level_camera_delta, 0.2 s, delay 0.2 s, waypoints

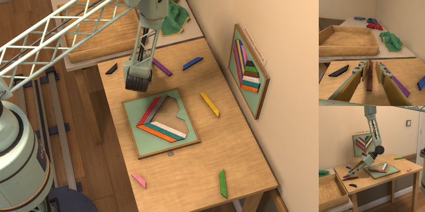R -141 1475 1310, -5 56 83, 100 0 6, 32. Camera 2343, -3 82 58, 100 3 0

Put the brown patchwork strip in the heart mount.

R496503521500497500500
